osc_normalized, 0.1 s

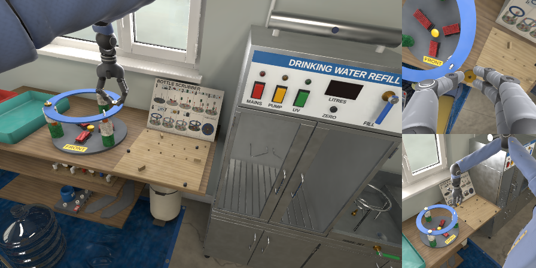R 759 -262 273, 0 -1 -100, 12 -99 1, 17, tips 0 -22 176, 15 18 178, -15 18 178. Base. Camera -155 -596 760, 82 -8 -57, -1 -99 11

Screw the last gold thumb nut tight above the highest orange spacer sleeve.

[-0.024, 0.035, 0.023, 0.006, 0.000, 0.112, 0.96, 0.000, 0.000, 0.000, 0.000, 0.000, 0.000, 0.000, 0.000, 0.000, 0.000, 0.000, 0.000]
